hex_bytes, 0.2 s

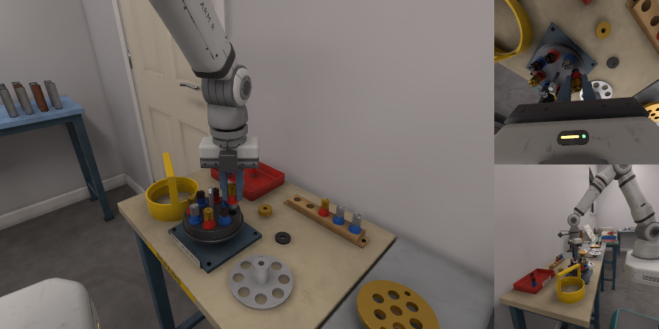R -35 327 480, 1 100 0, 100 -1 -5, 19. Base. Camera 1243, -1 47 88, 100 1 0

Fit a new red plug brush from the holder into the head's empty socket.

7FA7E8818800800800E2B800800800
